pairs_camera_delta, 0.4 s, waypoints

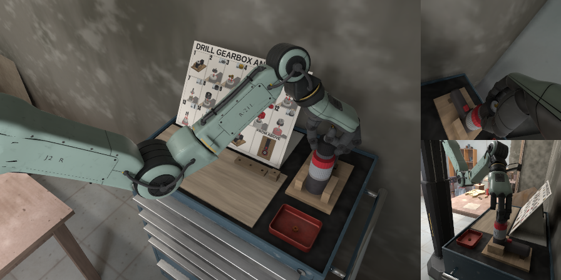R 288 13 754, 5 73 68, 98 9 -17, 34, tips 20 29 148, 31 82 150, 8 82 149, -13 51 68. Base. Camera 711, -5 -74 -67

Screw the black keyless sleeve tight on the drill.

position x=+0 y=-1 z=+0 rotation rx=+1.1 ry=+26.7 rz=+24.3 grip=-16 thumb thumb_x=+2 thumb_y=+23 thumb_z=-6 index index_x=-2 index_y=-12 index_z=-2 middle middle_x=-1 middle_y=-9 middle_z=-3 ring ring_x=+0 ring_y=-1 ring_z=+0 | base forward=+1 left=+0 turn_left=+0.0
